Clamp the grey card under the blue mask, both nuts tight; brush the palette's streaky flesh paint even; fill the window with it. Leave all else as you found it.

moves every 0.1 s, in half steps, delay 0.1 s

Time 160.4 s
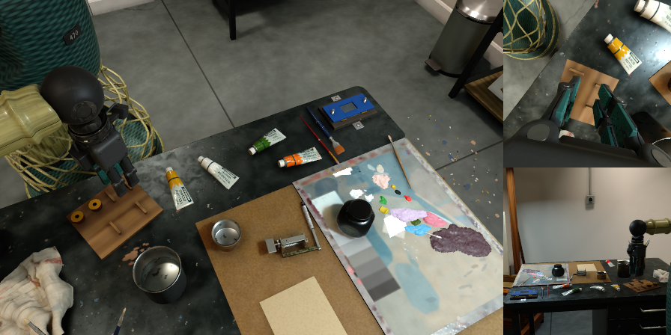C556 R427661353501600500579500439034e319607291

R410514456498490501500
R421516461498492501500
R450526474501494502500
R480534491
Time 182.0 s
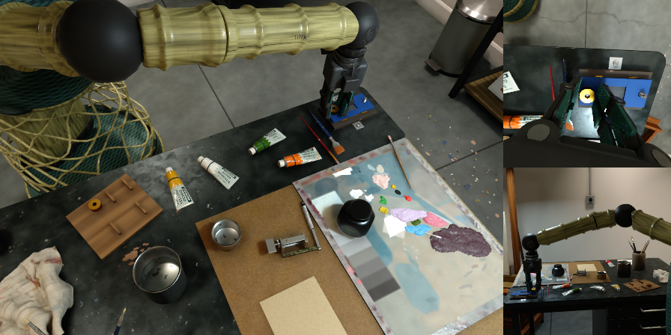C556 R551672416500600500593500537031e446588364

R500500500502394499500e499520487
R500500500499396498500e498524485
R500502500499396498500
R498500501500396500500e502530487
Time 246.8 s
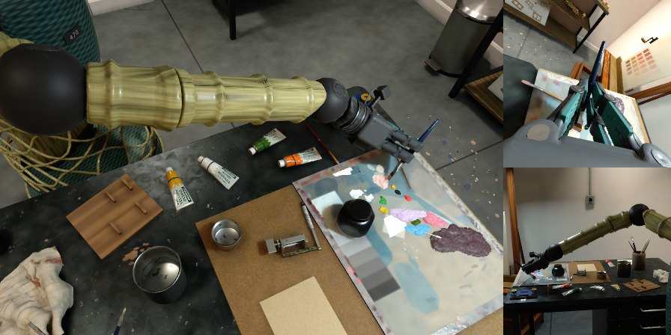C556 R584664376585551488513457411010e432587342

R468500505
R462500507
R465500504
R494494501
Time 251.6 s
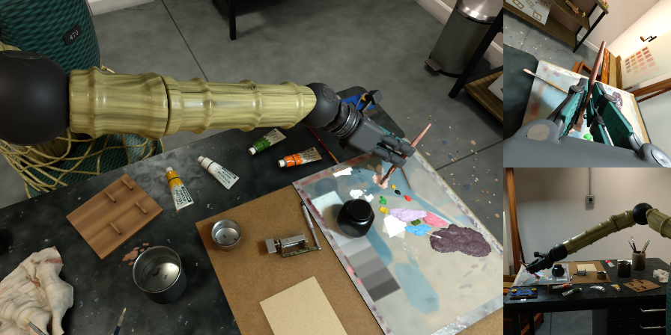C556 R579663375585551488513457411010e429585339

R507508512
R500508504
R489502502
R479502501
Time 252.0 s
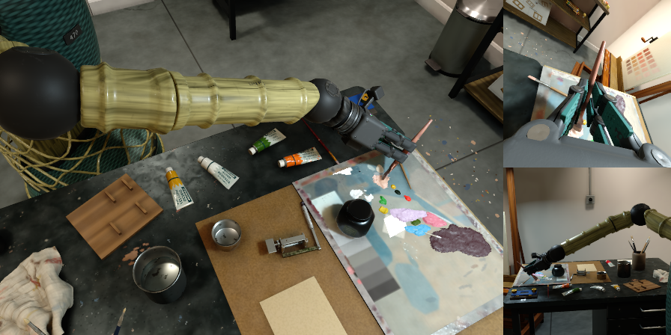C556 R580664377585551488513457411010e430586340

R475502501
R478500502
R497496502
R515490502
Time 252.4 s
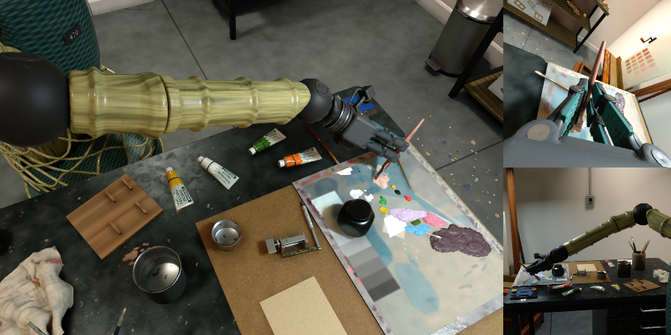C556 R576664377585551488513457411010e428586338

R523494503
R522500501
R514508501
R504508500
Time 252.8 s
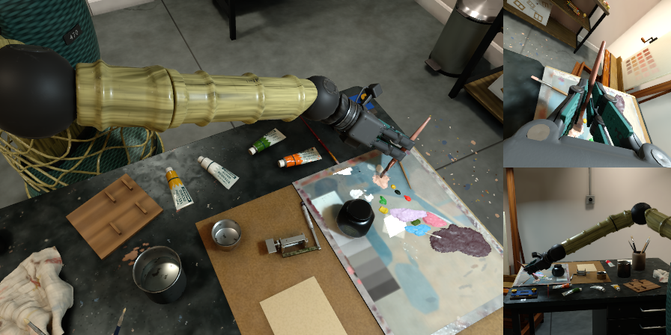C556 R580663378585551488513457411010e430585340

R489504502
R478502502
R475502501
R479500501
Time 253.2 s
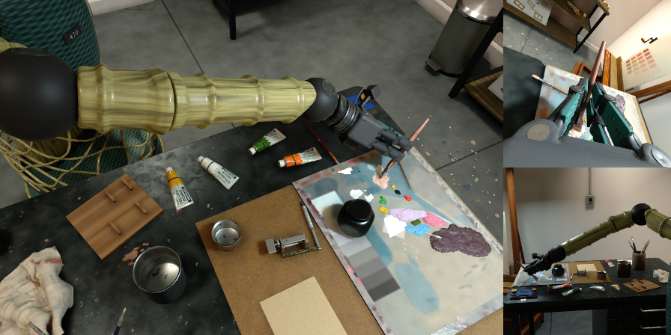C556 R578664378585551488513457411010e428586338

R496494498
R512490493
R521494492
R521502492
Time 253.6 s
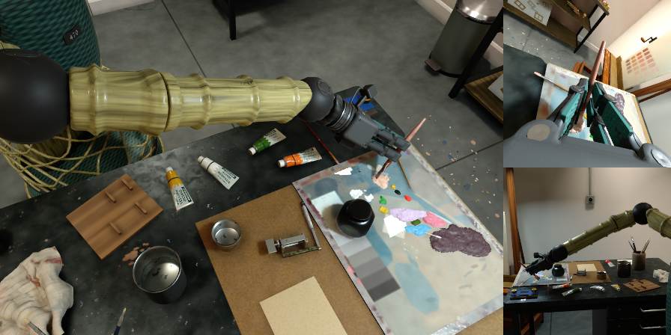C556 R578663377585551488513457411010e429585339

R513506495
R503506498
R489504502
R479502501
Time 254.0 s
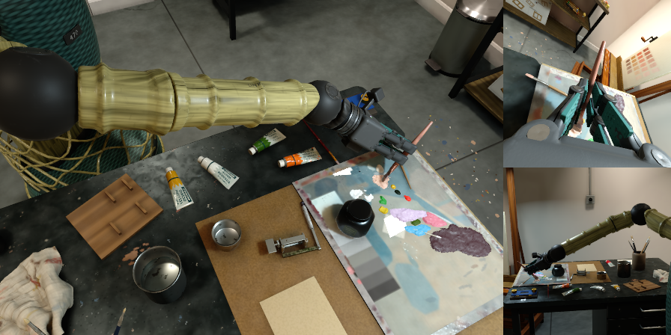C556 R580664376585551488513457411010e430586340

R476502498
R478500499
R495494496
R513490495
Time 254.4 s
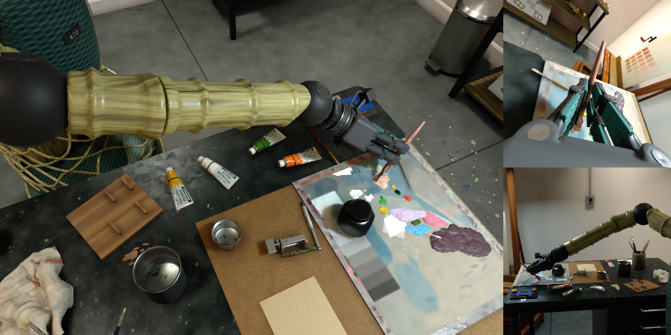C556 R576664376585551488513457411010e427585337

R522494494
R521502492
R513506495
R502506499
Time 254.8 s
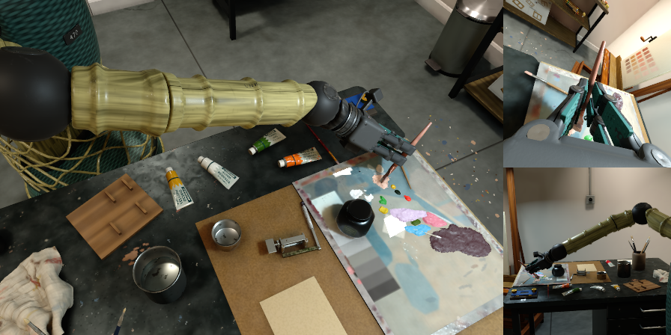C556 R580664374585551488513457411010e429586339

R490504503
R481502504
R477502504
R476502503
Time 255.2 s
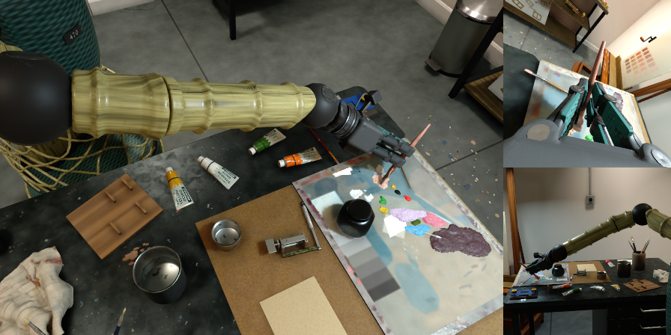C556 R578664374585551488513457411010e427586337

R485502502
hold
hold
R512494493
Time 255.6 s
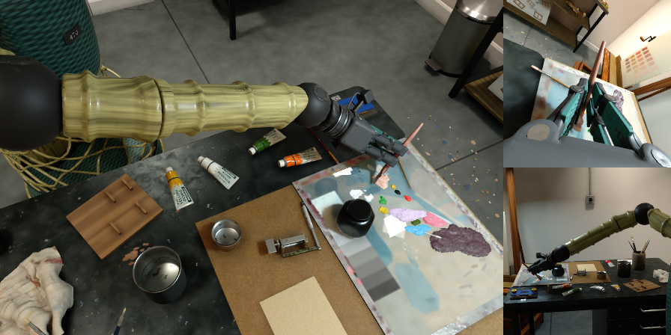C556 R575664375585551488513457411010e426585336

R524490486
R530494484
R528500485
R517504490
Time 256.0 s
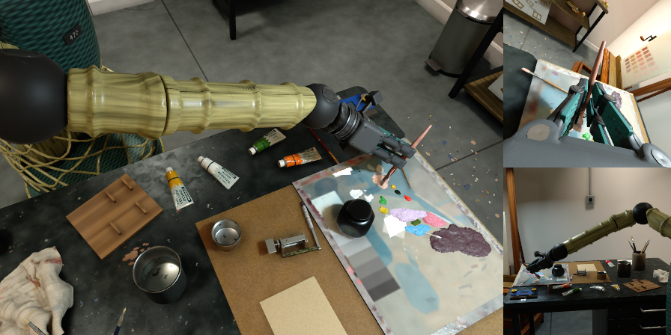C556 R580663372585551488513457411010e429585339

R503506498
R491504505
R484500508
R480500510
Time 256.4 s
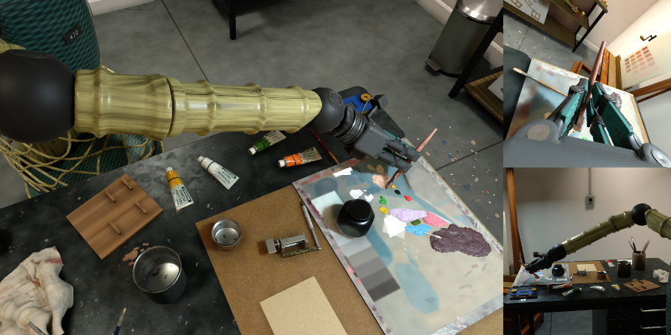C556 R580664372585551488513457411010e428586338

R482500509
R497494502
R511490496
R521494492
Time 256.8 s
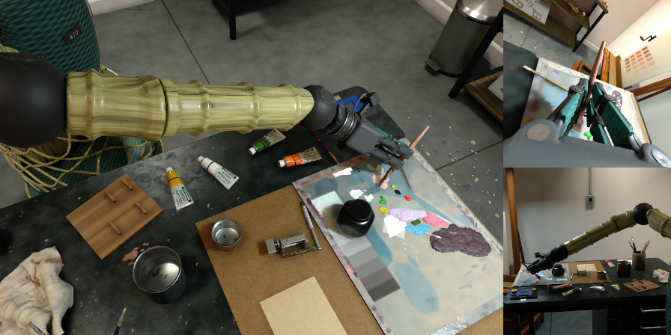C556 R578663372585551488513457411010e428585338

R521500492
R511506496
R502508499
R486504504
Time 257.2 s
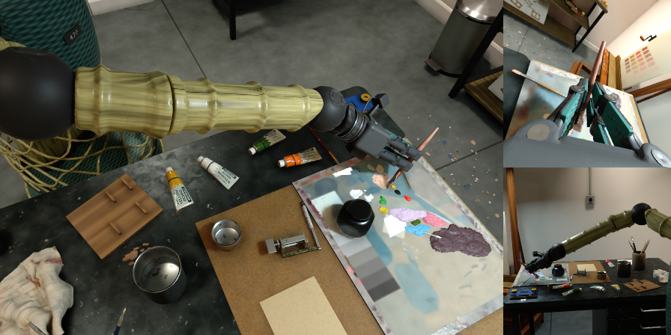C556 R582664371585551488513457411010e429586339

R475500505e483504480
R480500502
hold
hold
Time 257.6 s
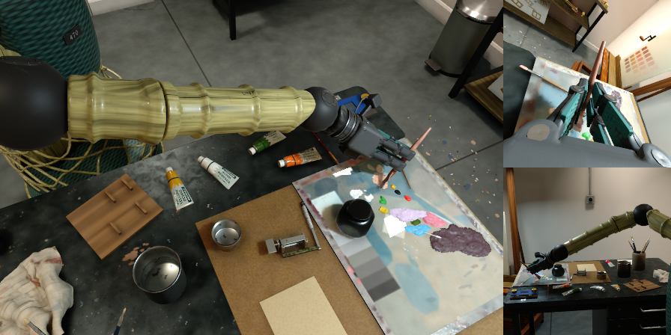C556 R578664372585551488513457411010e427587336

hold
R499480503
R497460511500498500500
R492460545500488500500
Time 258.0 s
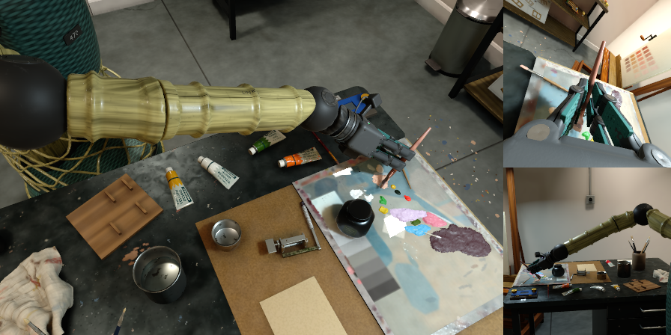C556 R578661372585551488513457411010e426584337

R488478577498480501500
R487492594498476501500
R484496601498474501500
R483496604500472500500
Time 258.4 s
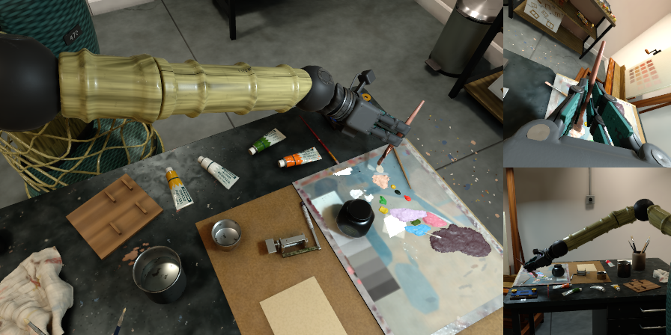C556 R576657389586551501527456414010e427579340

R485498603500472500500
R485500603497472499500
R484498601497474499500
R483498599498474501500
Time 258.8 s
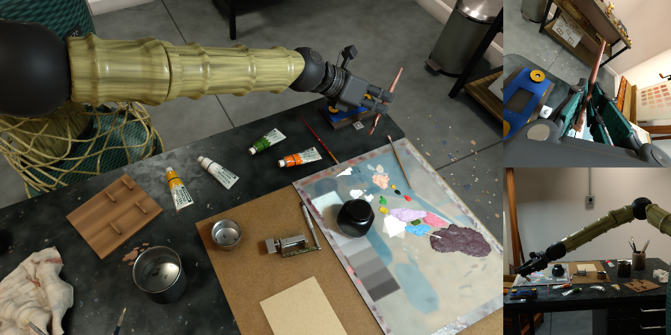C556 R572657411584552517544455422010e430578345

R486500585498476501500
R489510560500484500500
R495518531500492500500
R497514511
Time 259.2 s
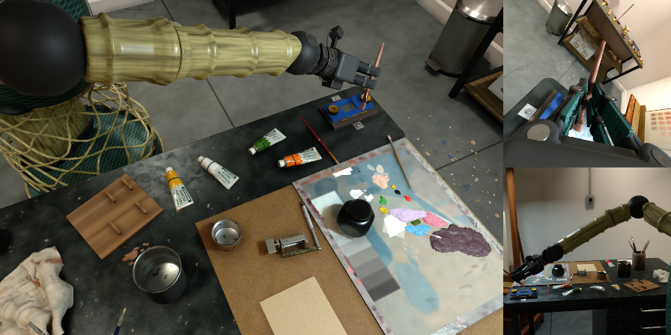C556 R569658427580552528554455429010e433578349

hold
hold
hold
R495504519e503500505
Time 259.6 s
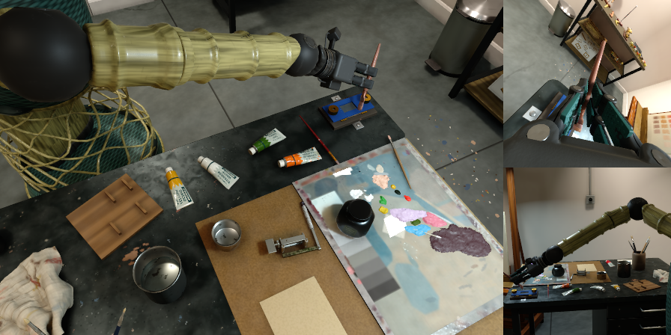C556 R569659428580552529555455430010e433578349

R489506537
R491510531500500500500
R496512512
R499510503
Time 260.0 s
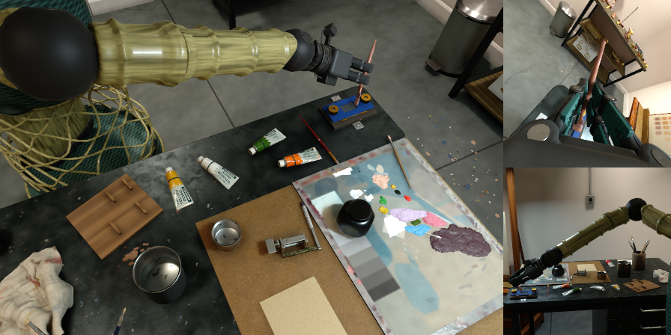C556 R567661433580552529555455430010e435580350

R501508502
hold
hold
hold
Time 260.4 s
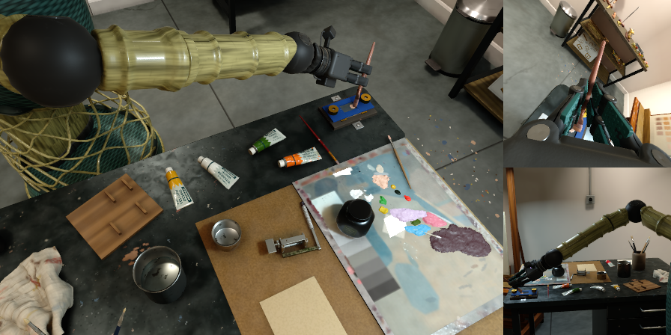C556 R567662434580552529555455430010e435581350

R497500499
R492500498
R488500496
R486500492
R486500492
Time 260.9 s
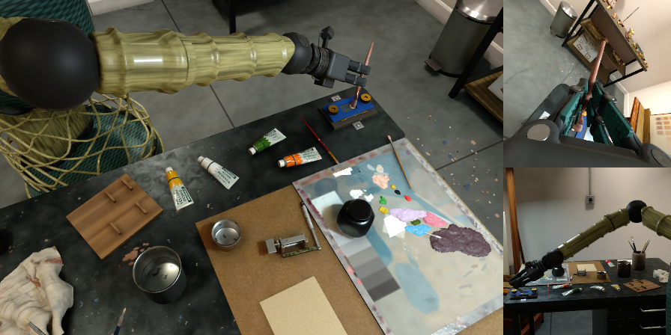C556 R566662433580552529555455430010e434582347

R486500492
R485500495
R485500495
R487500494
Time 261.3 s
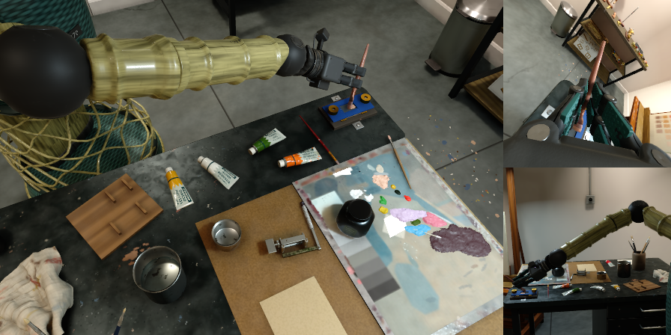C556 R563662432580552529555455430010e432582345

R487500494
R488500496
R492500498
hold
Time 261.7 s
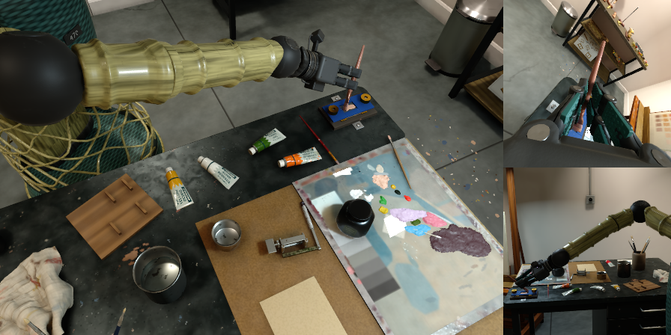C556 R560662430580552529555455430010e430582342

hold
R502484492501502502500
R507468480501506502500
R518470452500512500500
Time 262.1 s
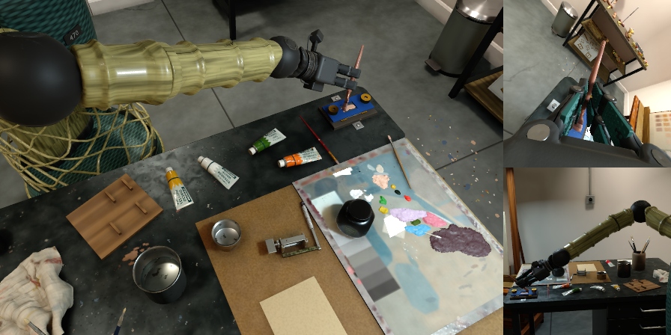C556 R560660429580552529554455429010e429579342

R529488429500520500500e490494492
R535498411502524499500e493506488
R536496408502524499500
R535496407502526499500
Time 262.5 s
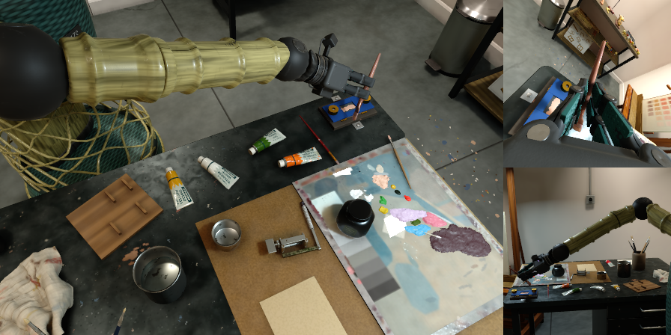C556 R566657413584552517543456422010e427579340

R537498406502526499500
R536500408502526499500
R534498409500526500500
R534496412500524500500
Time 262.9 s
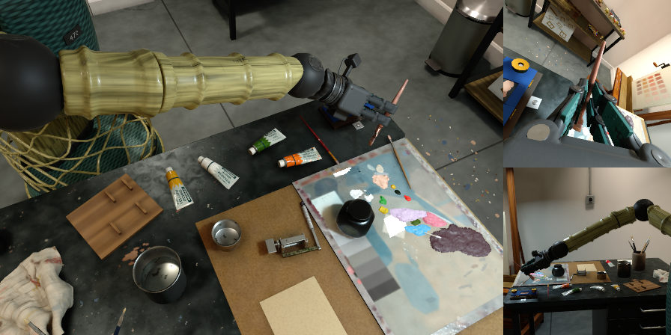C556 R574657392586551502528457414010e427581339

R532500418500522500500
R524512439500518500500
R514524461500512500500
R508530481
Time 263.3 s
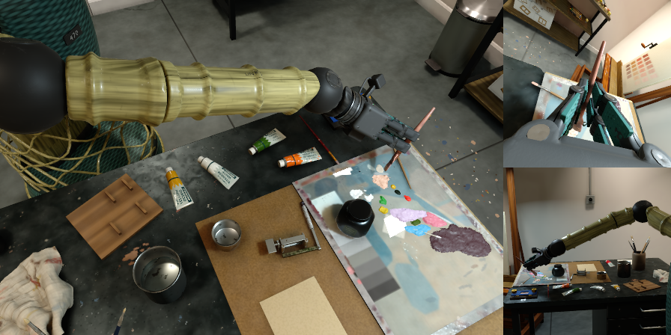C556 R581658376585552490515457411010e429584340

R501530495
R499524503
R498514504
R488504503
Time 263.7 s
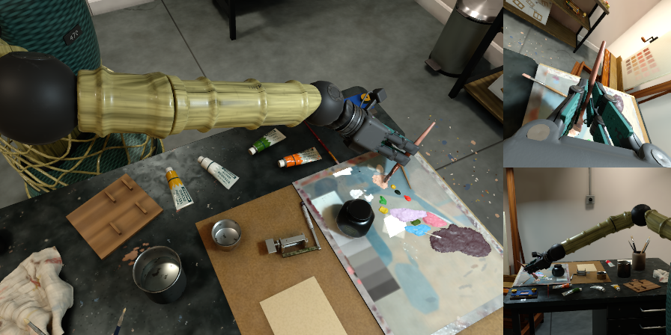C556 R581664375585551489514457411010e430588339

R479502503
R483500503
hold
hold
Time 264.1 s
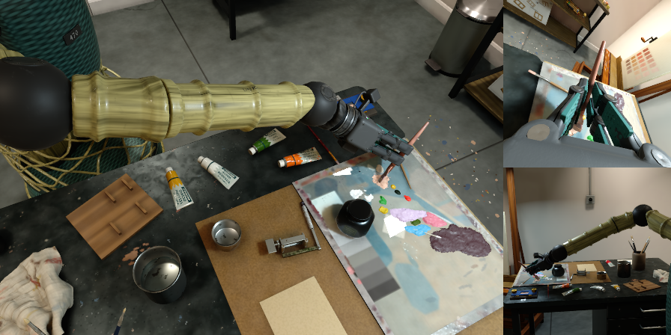C556 R578664375585551489514457411010e428587337

R499478503
R497460511502498499500
R492460545500490500500
R485478579498480501500
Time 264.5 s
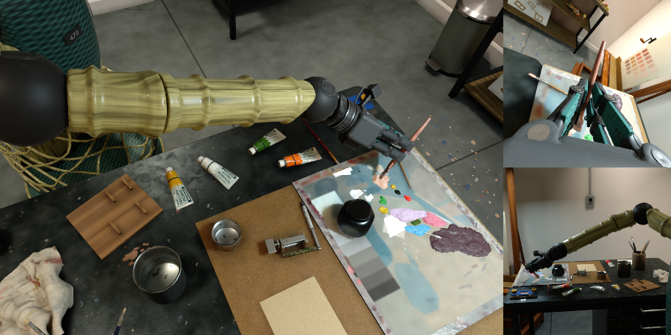C556 R578659377585551490515458411010e427583338

R483490596497476499500
R482496602497472499500
R479500606498472501500
R479500606500472500500
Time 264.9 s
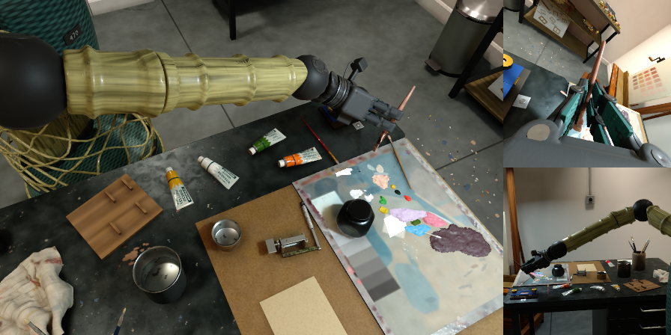C556 R574657399586551505532456416010e429580342

R481498605500472500500
R481498600498472501500
R482498595498474501500
R483500585498478501500
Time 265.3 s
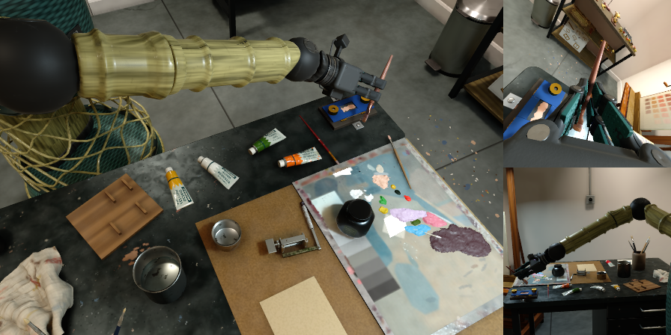C556 R569657421583552522548455425010e432577347

R491514555500486500500
R495524526500492500500
R501524509
R503514505
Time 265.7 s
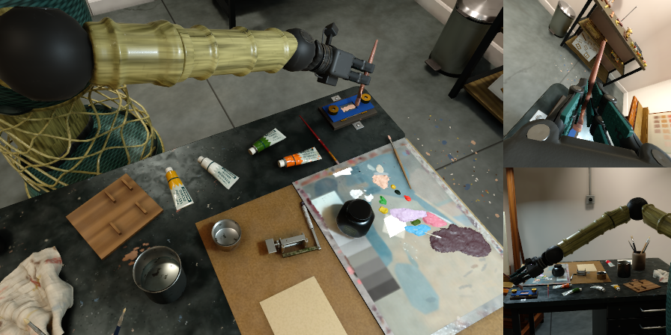C556 R567660431580552529555455430010e434580349

R503510505
R501508502
hold
hold
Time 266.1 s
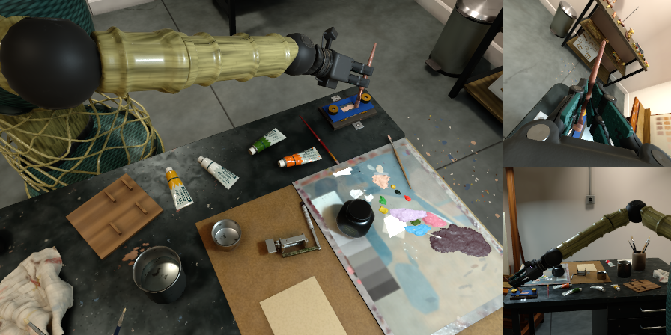C556 R568662432580552530555455430010e435582349

R499502498
R498502497
R492502495
R489502493
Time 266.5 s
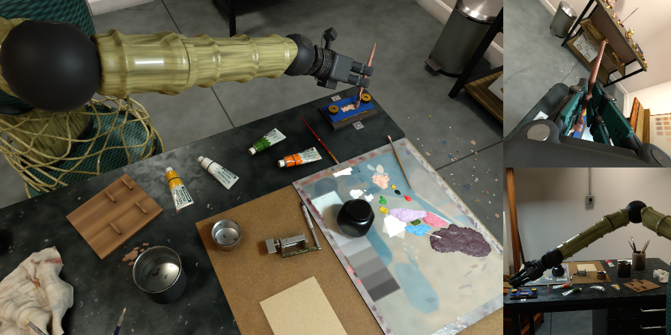C556 R568662432580552530555455430010e434582348

R486502492
R484502493
R485502495
R487502494
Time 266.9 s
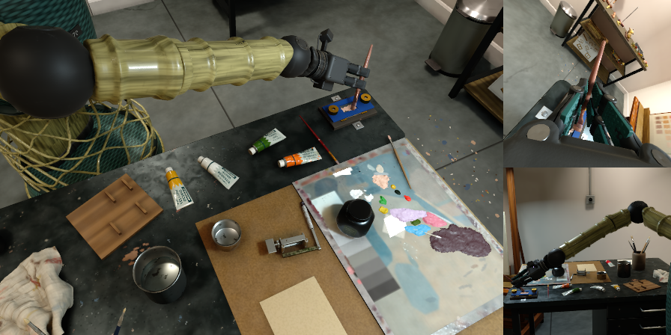C556 R565662431580552530555455430010e432583345

R486502492
R484502493e490492492
R484502493e491492493
R487502494
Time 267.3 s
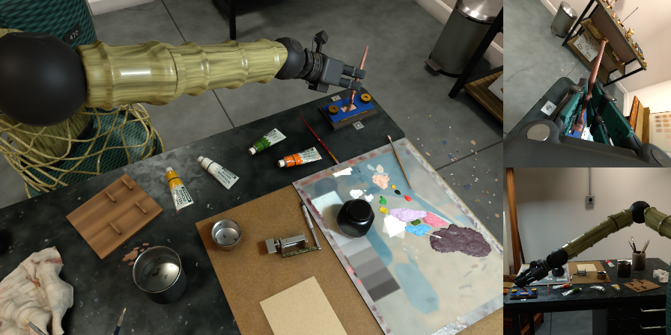C556 R562662429580552530555455430010e430582342

hold
hold
R498502501
hold
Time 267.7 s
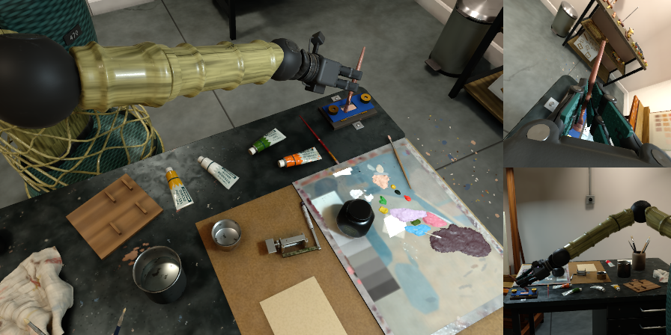C556 R560662429580552530555455430010e430582342

R499498498
R503482489501504502500
R510466473501508502500
R522470443500516500500
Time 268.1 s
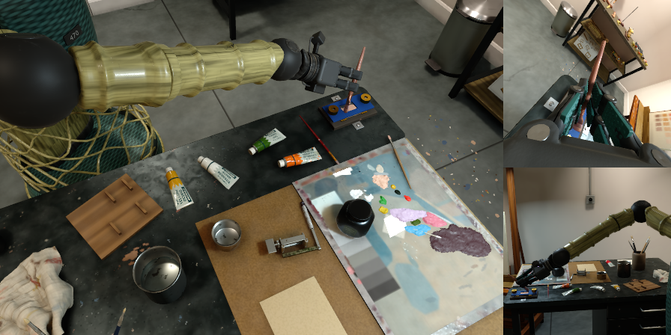C556 R561661428580552529555455429010e429581342

R533490415500524500500
R541498398502528499500
R541496394502530499500e495512487
R540494396502530499500e499508494
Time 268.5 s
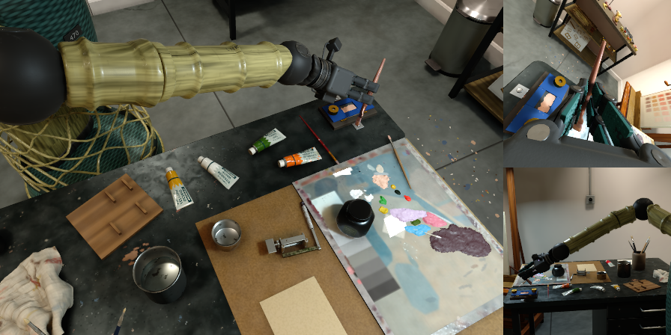C556 R568657408584552514541456420010e427580339

R540496399502528499500e501508497
R540498396502528499500
R538500400502528499500
R530508421500524500500
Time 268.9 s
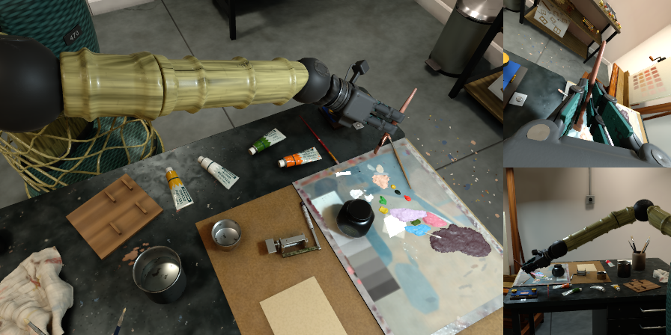C556 R577657385586551497523457412010e427582339

R521520445500518500500
R511530472
R503534493
R499528503
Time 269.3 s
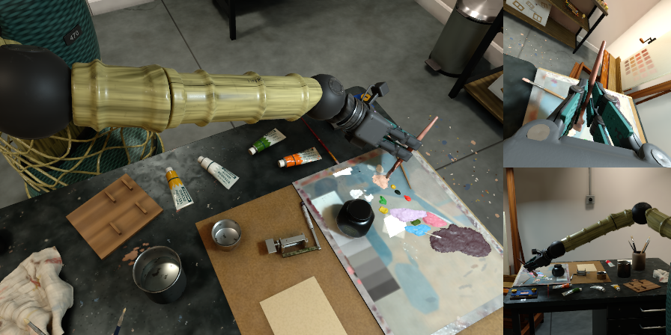C556 R581660375585551488514458410010e429585339

R498514504
R488504503
R479502503
R483502503
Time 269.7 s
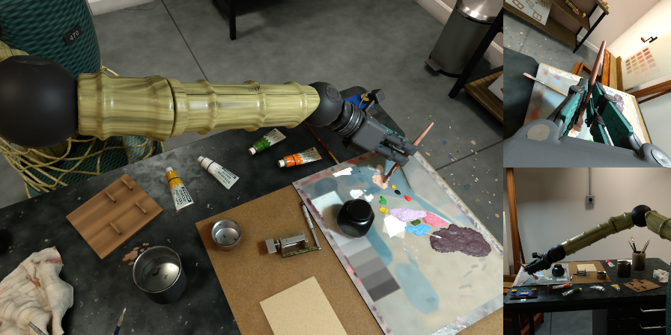C556 R579664375585551488513457411010e428588337

hold
hold
R499478503
R497458514500498500500
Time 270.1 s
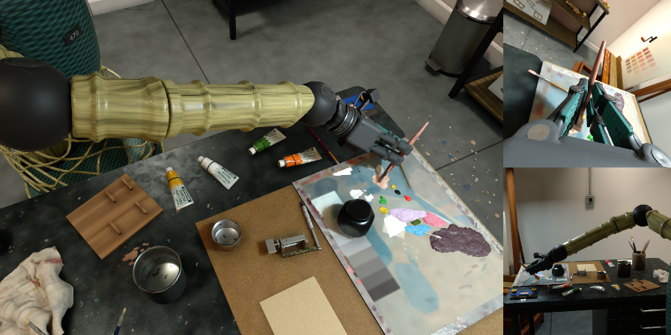C556 R578664375585551488514457411010e428587337

R489458548500488500500
R483478585498480501500
R482492602498476501500
R479498608498472501500
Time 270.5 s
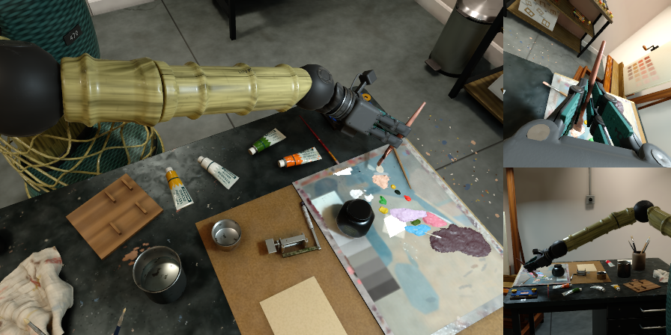C556 R576657385586551495520457412010e427582339

R477498609498472501500
R479498608500472500500
R479498606500472500500
R478498607498472501500
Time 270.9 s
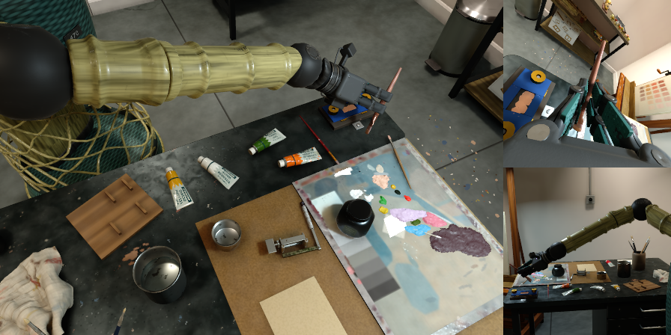C556 R571657412584552514540456420010e430579344

R479498601497474499500
R481500588500478500500
R488514558500484500500
R495524526
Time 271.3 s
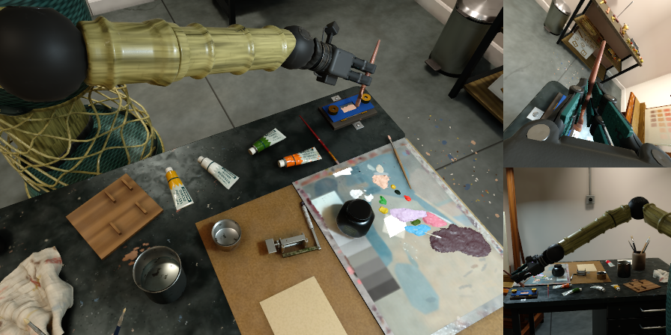C556 R566657432581552528554455428010e433578349

R500524512
R503516505
R502510503
R501508502
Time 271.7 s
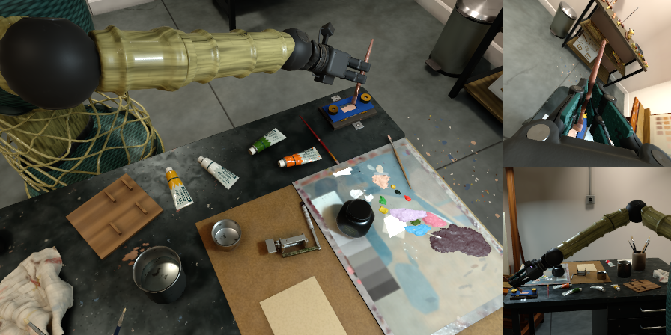C556 R566662435580552529555455429010e435582349

hold
hold
hold
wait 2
R497502499
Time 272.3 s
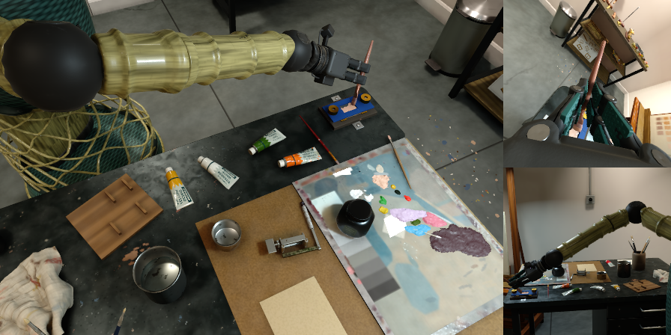C556 R566662435580552529555455430010e435583349

R492502498
R488500496
R486500492
R486500492
